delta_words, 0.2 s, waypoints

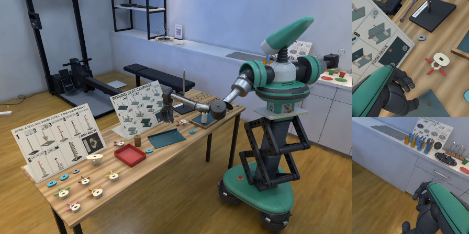R 856 771 2088, -29 94 19, 54 -1 84, 34, tips 16 13 110, 15 80 110, 6 44 74, -10 40 66, -21 39 60. L -24 857 1463, 24 93 -27, 38 -35 -86, 22, tips 15 -28 125, 21 -66 126, 4 -65 126, -12 -65 122, -27 -68 109. Base. Camera 940, 0 49 87, 100 -1 0

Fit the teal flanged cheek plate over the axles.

R right 0 open 1t500500500i500500500m500500500r500500499l500500499 L left 60 down 32 near 50 tipnear 7 ccw 2 tipleft 3 close 6t500497500i500504500m500503500r500502500l500503500 B500500499
